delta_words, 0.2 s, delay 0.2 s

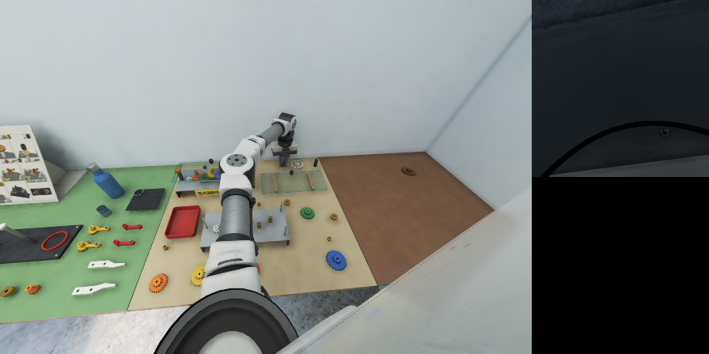R 84 573 664, 0 100 0, 99 0 14, 12. Base. Camera 588, 0 71 71, 100 0 0

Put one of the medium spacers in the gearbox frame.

R left 23 up 35 near 54 ccw 1 close 12 B500500500
